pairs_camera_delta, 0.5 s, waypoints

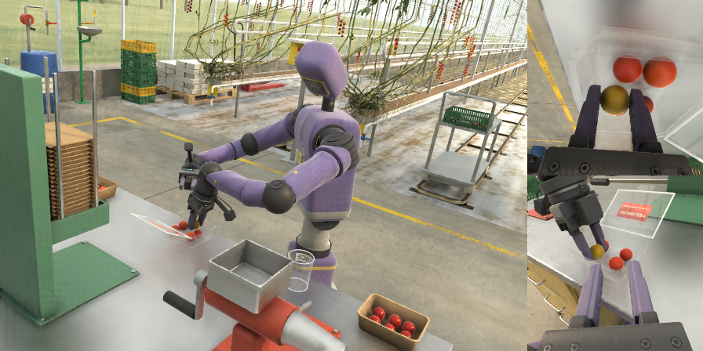R -239 35 1382, 2 43 -90, -99 -10 -7, 24. L -198 140 1285, -31 82 49, -62 22 -76, 27. Camera 657, 12 -93 -36

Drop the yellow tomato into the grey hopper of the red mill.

R: position x=+0 y=+0 z=+0 | L: position x=+37 y=-51 z=-83 rotation rx=-6.5 ry=+5.7 rz=-0.6 grip=-1
